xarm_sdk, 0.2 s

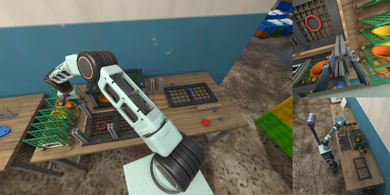R 589 365 178, 17 -4 -99, 18 98 0, 31. Base. Head -20 50. Camera -8 109 817, 60 -22 -77, -34 -94 0
arm.set_servo_cartesian([589.0, 365.4, 178.4, -179.7, 9.9, 169.5])
arm.set_gripper_position(193)
base.move(0.0, 0.0, 0.0)
head.move(-20.0, 50.1)

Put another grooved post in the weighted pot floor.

arm.set_servo_cartesian([589.0, 365.4, 178.4, -179.6, 10.0, 169.5])
arm.set_gripper_position(305)
base.move(-0.2, 0.1, 0.0)
